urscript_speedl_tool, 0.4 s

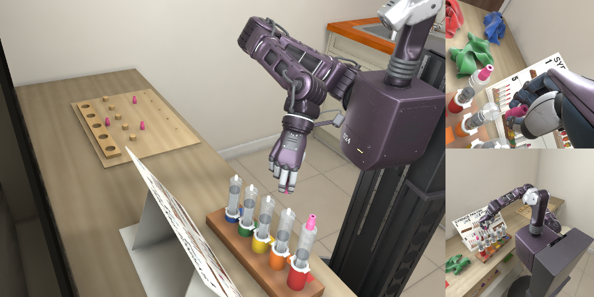R 169 496 603, 0 100 1, -38 1 -93, 9, tips 13 29 104, 20 49 105, 5 50 105, -8 35 47, -18 35 43. Base. Camera 765, 3 56 83, 100 -6 0

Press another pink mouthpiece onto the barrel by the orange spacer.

speedl(in_tool([0.030, 0.027, 0.036, 0.00, -0.01, -0.11]), a=5)
rq_move(255)
set_thumb([0.000, 0.000, 0.000])
set_index([0.000, 0.000, 0.000])
set_middle([0.000, 0.000, 0.000])
set_ring([0.000, 0.000, 0.000])
set_little([0.000, 0.000, 0.000])
set_base([0.000, 0.000, 0.000])
